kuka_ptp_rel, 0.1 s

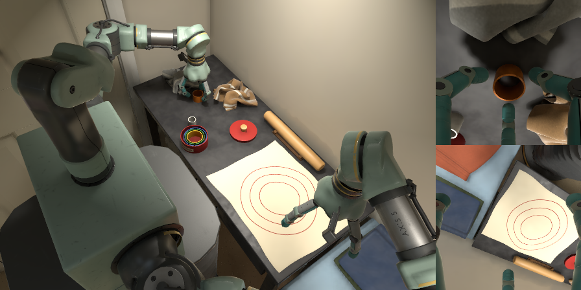R joints 100 52 -78 124 -120 129 119, 387 -233 1092, 0 0 -100, 0 100 0, 142, tips 0 -82 147, 71 41 147, -71 41 147. L joints 67 65 -76 92 -131 100 32, 473 443 874, 0 0 -100, 79 61 0, 56, tips 0 36 146, 31 -18 146, -31 -18 146. Torso joints 389. Base. Camera 32 -342 1732, 34 50 -80, 84 -55 2

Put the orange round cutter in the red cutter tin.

L: GRIP(56.3)
